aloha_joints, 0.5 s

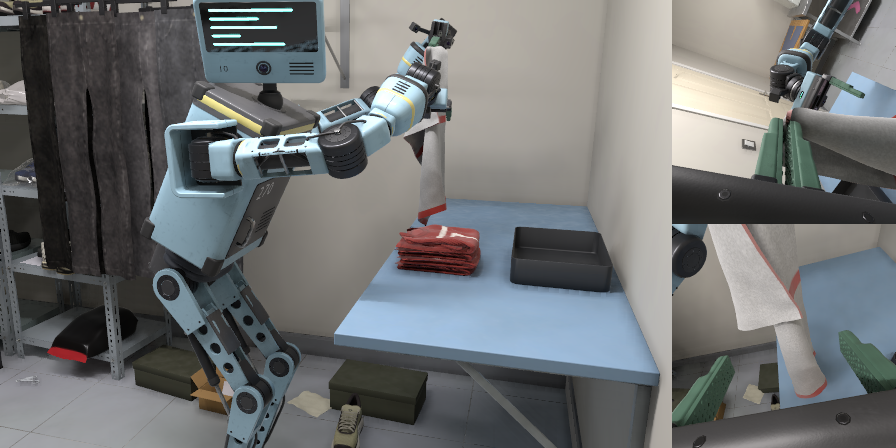R joints 119 6 -61 74 110 -63 -24, 515 157 1229, -5 88 -47, 100 5 -2, 100. L joints 132 46 -45 54 142 -102 -120, 496 310 1414, 0 -97 -24, -17 23 -96, 5. Torso joints 413. Base. Camera 785 -1577 1361, -29 93 -25, 96 30 0
[2.311, 0.808, -0.794, 0.942, 2.481, -1.780, -2.097, 0.04, 2.081, 0.109, -1.058, 1.294, 1.925, -1.097, -0.424, 0.91, 0.413, 0.000, 0.000, 0.000]

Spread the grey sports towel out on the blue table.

[2.310, 0.808, -0.793, 0.942, 2.481, -1.780, -2.098, 0.00, 2.085, 0.049, -1.067, 1.232, 1.908, -1.090, -0.439, 0.75, 0.413, 0.000, 0.000, 0.000]
